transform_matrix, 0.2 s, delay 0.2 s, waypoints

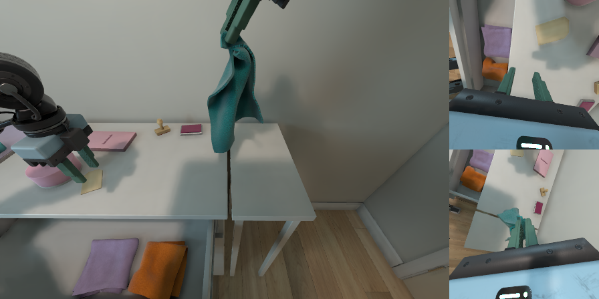R 583 -11 1202, 20 47 -86, 76 49 44, 7. L 478 329 946, 0 0 -100, 100 -4 0, 37. Base. Head 0 42. Camera 220 0 1244, 74 0 -67, 0 -100 0
right matrix: -0.624 0.756 0.199 0.583 0.738 0.486 0.468 -0.011 0.258 0.439 -0.861 1.202; gripper: 0.007
left matrix: 0.037 0.999 0.002 0.478 0.999 -0.037 0.003 0.329 0.003 0.002 -1.000 0.946; gripper: 0.037
base: 0.000 0.000 0.000
head: -0.001 0.734

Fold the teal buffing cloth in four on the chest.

right matrix: -0.575 0.789 0.216 0.583 0.799 0.485 0.355 -0.008 0.176 0.377 -0.909 1.124; gripper: 0.005
left matrix: 0.044 0.999 0.003 0.477 0.999 -0.044 0.003 0.329 0.004 0.002 -1.000 0.946
